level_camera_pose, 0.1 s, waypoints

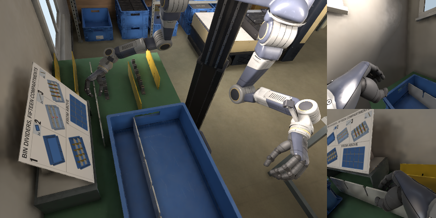R -277 808 762, 19 68 -71, -92 -14 -38, 24, tips 15 27 124, 21 67 125, 4 66 125, -13 67 122, -28 70 109. L 404 562 273, -64 69 -33, -1 42 91, 25, tips 15 -27 124, 21 -67 125, 4 -67 125, -12 -67 122, -28 -70 109. Base. Camera 905, 8 76 65, 99 -11 0
R431702441519568429408486462024t500500500i500500500m500500500r500500500l500500500 L601641318436569467499542591025t500500500i500500500m500500500r500500500l500500500 B500500500

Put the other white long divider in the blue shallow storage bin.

R431703441520567429409486462024m500499500r500499500 L601641318436569467499541591024i500500499
